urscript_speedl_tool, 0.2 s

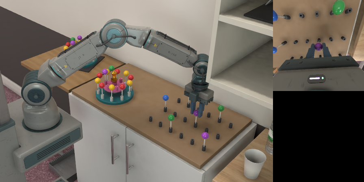R 258 881 1240, 0 100 0, 73 0 -68, 26. Base. Camera 976, 1 53 85, 100 -1 0

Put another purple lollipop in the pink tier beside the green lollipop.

speedl(in_tool([-0.001, 0.000, -0.035, 0.00, 0.00, 0.00]), a=5)
rq_move(209)
set_base([0.000, 0.000, 0.00])
